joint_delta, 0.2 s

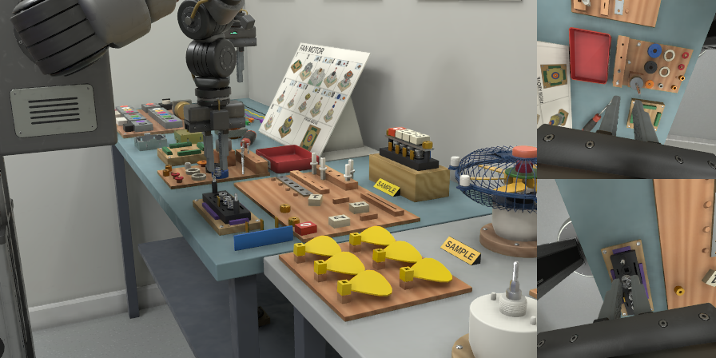R joints 114 -13 -114 120 -53 7 -54, 331 31 947, 0 0 -100, 100 6 0, 16. L joints 133 45 -128 120 -70 23 -111, 450 337 1074, 0 0 -100, -100 0 0, 21. Torso joints 747. Base. Camera 69 -1175 1274, 28 92 -28, 95 -30 -3

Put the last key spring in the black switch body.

R463489472489504463492484 L505516489495490495475500 B500500500
